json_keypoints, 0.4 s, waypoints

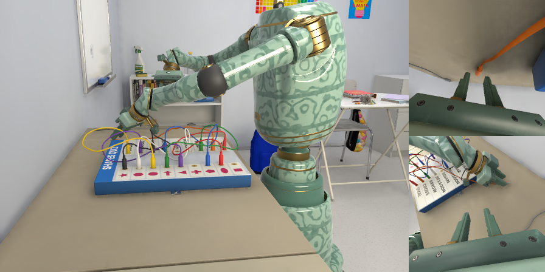R 501 -136 151, 27 65 -71, 92 -39 -1, 30. L 679 -29 29, 61 -40 -69, 55 84 0, 30. Base. Camera 548 1228 359, -15 -95 -26, -99 15 1
{"right": {"points": [469.0, -213.7, 235.8, 478.4, -126.0, 150.7, 524.5, -145.6, 150.4]}, "left": {"points": [605.5, 18.4, 112.0, 692.1, -8.3, 29.5, 665.0, -49.8, 29.4]}, "base": [0.0, 0.0, 0.000]}

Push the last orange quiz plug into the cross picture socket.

{"right": {"points": [468.8, -214.0, 235.7, 478.2, -126.1, 150.7, 524.4, -145.7, 150.3]}, "left": {"points": [606.7, 17.9, 97.3, 692.0, -7.7, 13.2, 664.8, -49.1, 12.8]}, "base": [0.0, 0.1, 0.000]}
